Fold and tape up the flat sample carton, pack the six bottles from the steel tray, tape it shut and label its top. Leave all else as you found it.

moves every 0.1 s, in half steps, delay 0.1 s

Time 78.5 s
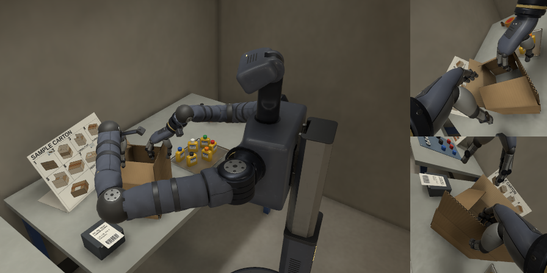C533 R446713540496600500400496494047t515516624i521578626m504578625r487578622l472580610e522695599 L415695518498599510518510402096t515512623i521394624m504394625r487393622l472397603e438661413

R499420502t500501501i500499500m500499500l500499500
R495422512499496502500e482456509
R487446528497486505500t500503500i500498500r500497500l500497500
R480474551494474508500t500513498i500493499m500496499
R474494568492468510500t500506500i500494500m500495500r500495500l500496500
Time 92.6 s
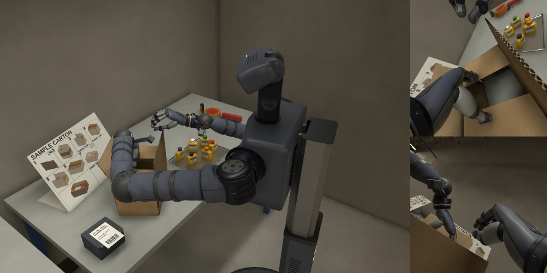C533 R440693567412544484456410492005t515537624i521557625m504557625r488558621l473560609e565723590 L418726547500600500511500401096t515508623i521395625m504394625r487393622l472395602e437673446

R487530505500498500500
R478524503 Lt502501500
R472518503 Lm500501501
R467514500
R465514501 Lt501500500
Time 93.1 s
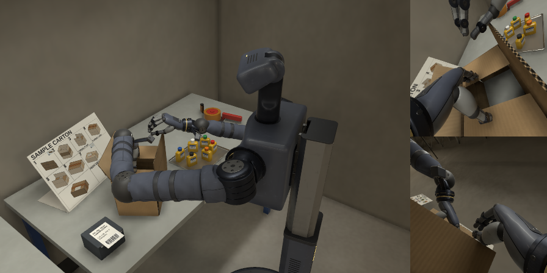C533 R435700568412544483456410492005t515537624i521557625m504557625r488558621l473560609e563721592 L418726547500600500511500401096t516508623i521395625m504394625r487393622l472395602e437673446

R465516501
R465522501
R465528501t500497500 Lm500501500
R466534503t500495501
R468540502t500493501
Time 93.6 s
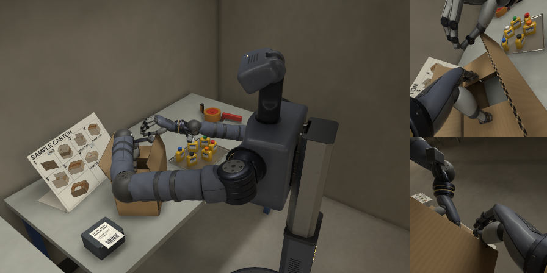C533 R426702568412544483457410492000t515542623i521557625m504557625r488558621l473560609e555720593 L418726547499600500511501401096t516508623i521395625m504393625r487393622l472395602e437673446

R469546502t499490502
R475544500t499488502
R486534501t499487503
Rt500487503
Rt500488503 Lt498499500
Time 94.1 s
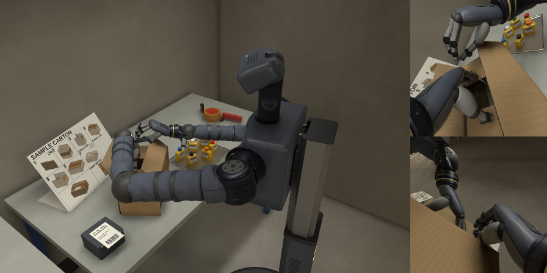C533 R420708568412545483456411491002t515540623i521557625m504557625r488558621l473560609e550719593 L418726547500600500511500401096t518509622i521395625m504394625r487393622l472395602e437673446

Rt500489502
Rt500490501 Lt497499500
Rt500491501 Lm499501500
R498514500 L495500497
R486518501 L494484491
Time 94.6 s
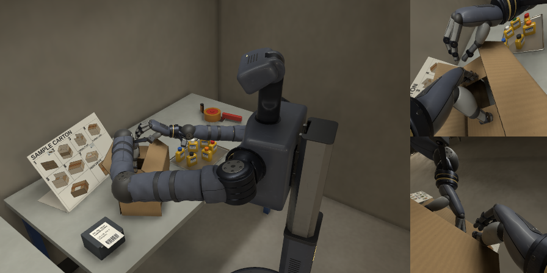C533 R420708568412545484456411492007t515535625i521557625m504557625r488558621l473560609e550719593 L418726547500600500511500401096t517508622i521395625m504394625r487393622l472395602e437673446

R475522500 L491464482t498500500
R475522500500500498500t500495501 L487444466
R484522500 L485430456502498500500t499496503i500505501m500505501r500505500l500503502
R490522501501500498500t500498500 L485430456507490502500t500497502i500505501m500505500e493464448
R492520500501500496500t500499500 L485438465513482503500t500492501i500509500m500509500r500509500l500507504e496468443
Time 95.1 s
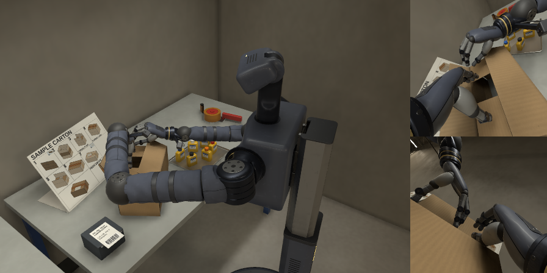C533 R415712568413546484455411492010t515532625i521557625m504557625r488558621l473560609e546718593 L415713539499600502513502401094t515507624i521399626m504397626r487396622l472397603e436669439

R492520500t500499500 L487444472520476505500t500489500i500506499m500511500r500511500l501509504e500482442
R492522500499500496500t499500500 L487448474522472505500t500489500m500512500r500511500l501510504e503488439
R492522500501500496500 L487450474522470507500t500489500i500508499m500512500r500511500l500509503
R492524500501500496500t499500500 L482454478522472507500t500489500i500511500m500512500r500511500l500510502
R490528501500502494500 L461464491517478504500t500489500i500511500m500512500r500511500l500516501
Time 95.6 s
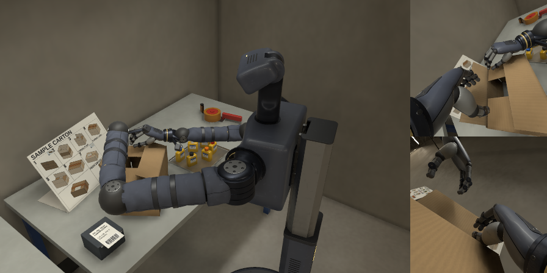C533 R413716568415550484451413491007t515535625i521557625m504557625r488558621l473560609e544717593 L412698532491598519535521409064t515492625i521411626m504413625r487412622l472410608e436663423

R490528501502500491500t500499500 L435480504511486501500t500490500i500511500m500512500r500511500
R494516501502500491500t501499500 L410492519t500491500i500512500m500512500r500512500l500512500
R502498501t501500500 L398498528t500491500i500512500m500513500r500512500l500512500
R512478499500500498500 L395500533t500491500i500513500m500513500r500513499l500512500
R522458498501500498500 L405500530t500490500i500512500m500506500r500512499l500505500
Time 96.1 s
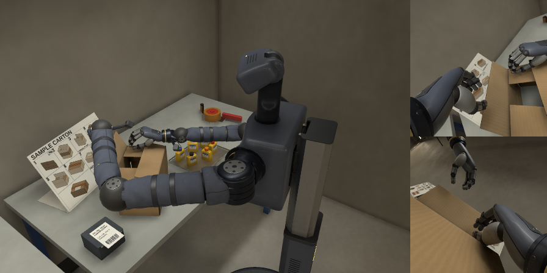C533 R412718568418555485446416490005t515537624i521557625m504557625r488558621l473560609e542717593 L391694536489596525543527414031t515477625i521430626m504433626r487430622l472431609e436664427

R532438498502500491500 L443500519t500490500i500506500m500506500r500506500l500505500
R540432496502500485500t501498500 L481500507t500495500i500505500r500504500
R543444489505494480500 L500502502t500496500e500492500
R539464484509486477500t500499500i500501500m500501500r500501500l500501500e507452546 L503506503t500495498i500505499m500502499e500496500
R535482483512480472500 L501510506t500498500i500501500m500500499
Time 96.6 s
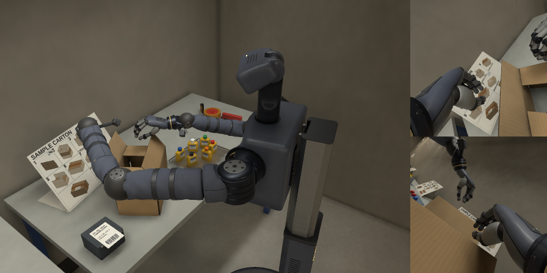C533 R422704566426565484436424486007t516535624i521557625m504557625r488558621l473560609e546716595 L381694539488596525542528414012t515467625i521440626m504440626r487439622l472438609e436664438

R532494481511478470500 L501514510
R532498481511478470500 L501512510i500498500
R534500479513478470500i500501500m500501500r500501500l500501500 L502510508
R533500477513478472500 L502510508
R533500475512476472500t500499500i500501500m500501500 L502510508
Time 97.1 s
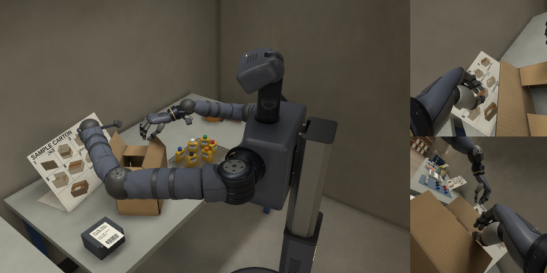C533 R431703561449584481424446464008t515536624i521558625m504558625r488559621l473561609e545700607 L381697541488596525543528414010t515466625i521441625m504440625r487440621l472438609e436665440

R531502478511476470500 L502512508
R530504478511478470500t501497500i500501500m500501500r500501500 L501512506
R522510480510482475500 L502516508
R513522484509486479500t501496501 L502520508
R496540491505492488500 L502530510
